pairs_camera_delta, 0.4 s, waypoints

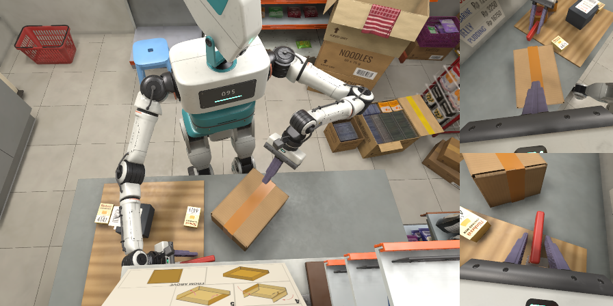R -133 413 1007, 61 30 74, 21 84 -51, 45. L 132 95 963, -35 73 59, -74 -60 30, 0. Base. Camera 1124, 1 -46 -89

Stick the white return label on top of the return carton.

R: position x=-6 y=-22 z=-34 rotation rx=-7.8 ry=+1.5 rz=-0.3 | L: grip=+1 | base forward=+0 left=+0 turn_left=+0.0
